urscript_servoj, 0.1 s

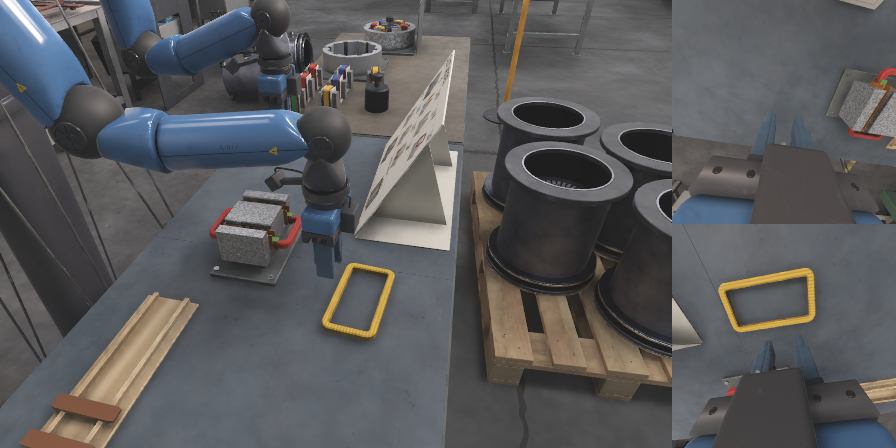R joints -2 20 74 0 -94 13, 556 -199 96, 0 0 -100, -19 -98 0, 30. L joints -11 -1 113 0 -113 4, 413 148 167, 0 0 -100, -13 -99 0, 25. Torso joints 800. Base. Camera 640 -744 583, -10 79 -60, 99 11 -3
servoj([-0.0323, 0.3434, 1.2926, 0.0041, -1.6364, 0.2221]) # right
rq_move(175) # right
servoj([-0.1983, -0.0108, 1.9803, 0.0032, -1.9713, 0.0645]) # left
rq_move(187) # left
set_torso([0.800])
set_base([0.000, 0.000, 0.0000])

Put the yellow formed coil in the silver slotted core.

servoj([0.0463, 0.4153, 1.1217, 0.0001, -1.5329, 0.1564]) # right
servoj([-0.1980, -0.0102, 1.9792, 0.0032, -1.9715, 0.0642]) # left
set_base([0.000, 0.000, 0.0001])
